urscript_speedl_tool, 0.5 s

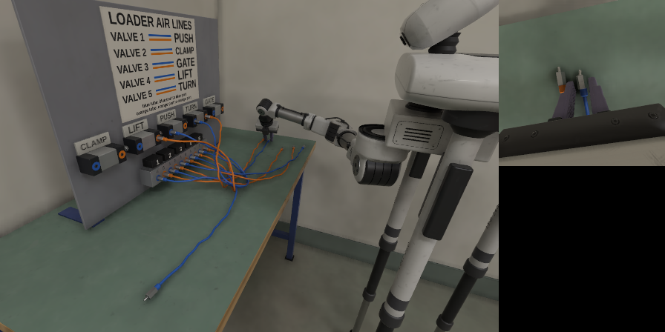R 118 482 1333, 17 87 47, 95 -1 -32, 22. Base. Camera 503, 1 44 90, 100 -2 0

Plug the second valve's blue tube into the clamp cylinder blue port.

speedl(in_tool([-0.007, 0.000, 0.012, -0.01, 0.01, 0.02]), a=5)
rq_move(254)
set_base([0.000, 0.000, 0.000])
